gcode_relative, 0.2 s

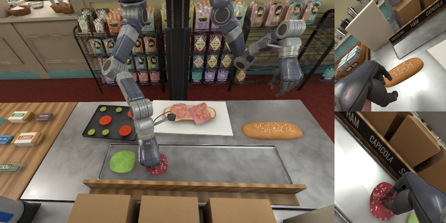R 681 -83 20, -4 -1 -100, 97 24 -4, 0, tips 14 31 125, 17 49 125, 6 44 67, -9 40 60, -21 40 54. L 402 426 156, 0 -1 -100, -100 -9 0, 18, tips 15 -24 124, 15 -69 125, 6 -43 74, -10 -40 66, -21 -39 60. Base. Camera 941 6 617, -67 -7 -74, -5 100 -5

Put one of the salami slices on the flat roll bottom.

T1 G91 G1 X0.0 Y0.0 Z0.0 A0.0 B0.0 C0.0 S0.0
T1 M100 (middle) 0.0 0.0 -1.8
T1 M100 (ring) 0.1 0.5 -1.5
T1 M100 (little) -0.3 0.2 -1.3
T2 G91 G1 X0.0 Y0.0 Z0.0 A0.0 B0.0 C0.0 S17.0
